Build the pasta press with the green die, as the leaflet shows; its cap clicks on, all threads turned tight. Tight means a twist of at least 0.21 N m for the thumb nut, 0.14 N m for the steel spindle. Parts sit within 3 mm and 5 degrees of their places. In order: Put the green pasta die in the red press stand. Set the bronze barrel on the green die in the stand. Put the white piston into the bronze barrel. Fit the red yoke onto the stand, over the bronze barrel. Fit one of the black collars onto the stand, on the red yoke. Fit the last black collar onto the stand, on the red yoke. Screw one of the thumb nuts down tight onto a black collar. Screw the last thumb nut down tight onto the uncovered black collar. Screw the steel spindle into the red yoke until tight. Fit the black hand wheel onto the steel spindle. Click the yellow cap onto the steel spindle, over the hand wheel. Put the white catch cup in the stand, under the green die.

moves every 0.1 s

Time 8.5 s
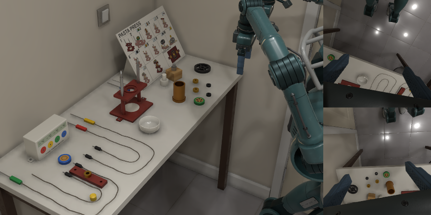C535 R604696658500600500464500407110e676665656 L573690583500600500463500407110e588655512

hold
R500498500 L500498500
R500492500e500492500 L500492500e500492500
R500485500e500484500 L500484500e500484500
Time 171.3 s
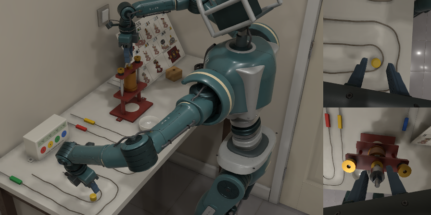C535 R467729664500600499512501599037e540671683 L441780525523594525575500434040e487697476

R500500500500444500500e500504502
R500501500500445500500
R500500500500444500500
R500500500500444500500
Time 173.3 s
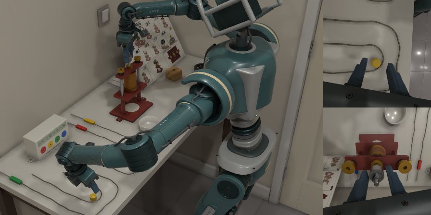C535 R467729664499600499466498406036e539679686 L441780525523594525575500434040e487698476

hold
hold
hold
hold
R500500499500512500500
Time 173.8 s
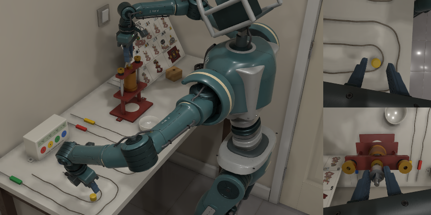C535 R467729664499600499465499406027e539679686 L441780525523594525575500434040e487698476

R500500499499533500500
R500501499499549500500
R500501499500555500500e502494499
R500501499500556500500
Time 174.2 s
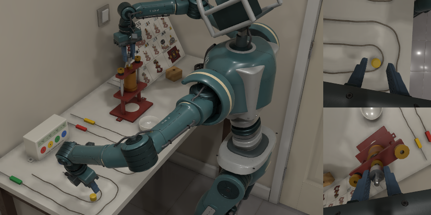C535 R467729664500600499413499451027e539678685 L441780525523594525575500434040e487698476

R499501499499556500500
R499501499500556501500
R499501499500556501500
R499501499500555501500e500493498
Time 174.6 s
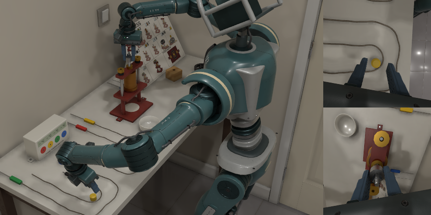C535 R468729664500600499404500529027e539676685 L441780525523594525575500434040e487698476

R498501499500556501500
R498501499500556501500
R498501499500556501500
R498501499500556501500
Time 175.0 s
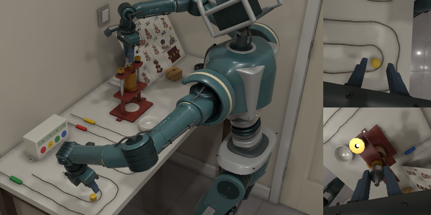C535 R468729664500600499454501589027e539674684 L441780525523594525575500434040e487698476

R498501499500555501500
R498501499500556501500e501491497
R497501500500556501500
R497501500500556501500
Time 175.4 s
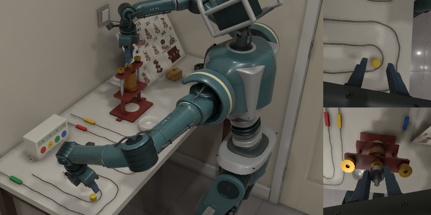C535 R468730664500600498533502594027e540671683 L441780525523594525575500434040e487697476

R497501500500556501500
R498501501501555501500
R498501501501556501500
R498501501500556500500e500490494
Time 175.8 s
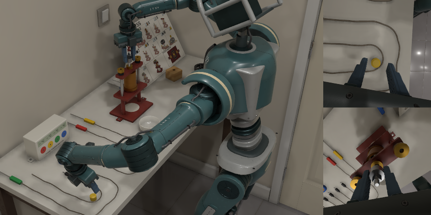C535 R468730664500600498586501551027e540668682 L441780525523594525575500434040e487697476

R498501501500556500500
R498501501501556500500
R499501501501556500500
R499501502500556500500
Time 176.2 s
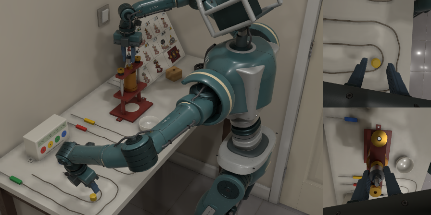C535 R467730664499600498593500464027e540664680 L441780525523594525575500434040e487697476

R499501502500556500500
R500501501500544500500
R500500501500522500500
R500500501
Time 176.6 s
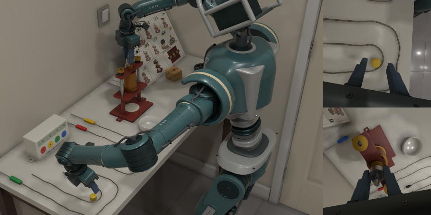C535 R467730664499600498565499424027e540662678 L441780525523594525575500434040e487697476

hold
hold
R500500501500500500510
hold
hold
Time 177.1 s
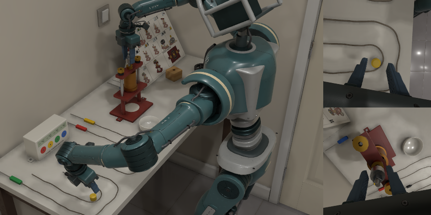C535 R467730664499600498564499423037e540662678 L441780525523594525575500434040e487697476

hold
R500500500500488500500
R500500500500467500500
R500500500500451500500
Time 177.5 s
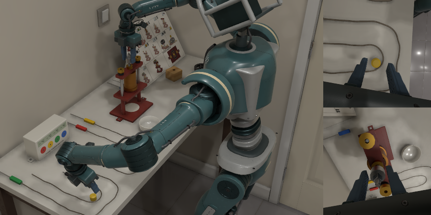C535 R467730664499600498584500446037e540663679 L441780525523594525575500434040e487697476

R500500500500445500500
R500500500500444500500
R500501499500444500500
R500500499500444500500
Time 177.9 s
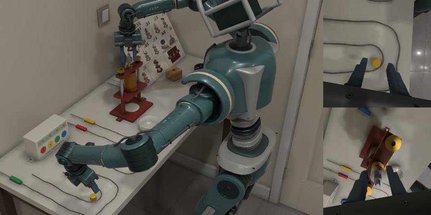C535 R467730664499600498597501524037e540667681 L441780525523594525575500434040e487697476

R500500500500445500500e500504502
R500500500500444500500
R499500500500444501500
R500500500500444500500
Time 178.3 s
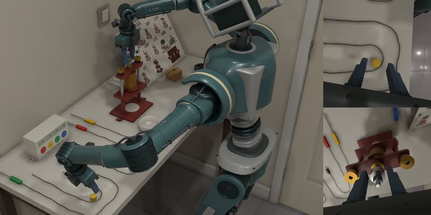C535 R467730664499600498550502587037e540670682 L441780525523594525575500434040e487698476

R500500500500444500500
R500500500500445500500
R500500500500445500500
R500500500500445500500
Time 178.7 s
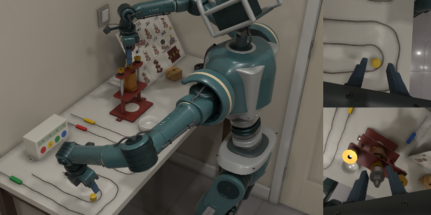C535 R467730664500600498482501598037e539673684 L441780525523594525575500434040e487698476

R500500500500444500500
R500500500500444500500
R500500500500445500500e500502501
R500500500500444500500
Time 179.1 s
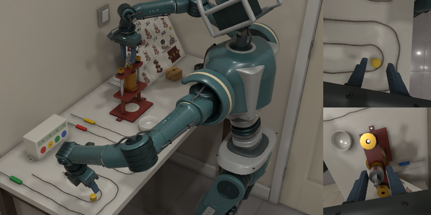C535 R467730664500600498417500555037e539675685 L441780525523594525575500434040e487697476

R500500500500444500500
R500500500500444500500
R500500500500445500500
R500500500500445500500
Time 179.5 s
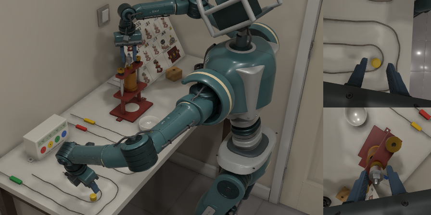C535 R467730664499600499405499469037e539677685 L441780525523594525575500434040e487697476

R500501500500444500500
R500500500500444500500
R500500500500444500500
R500500499500456500500
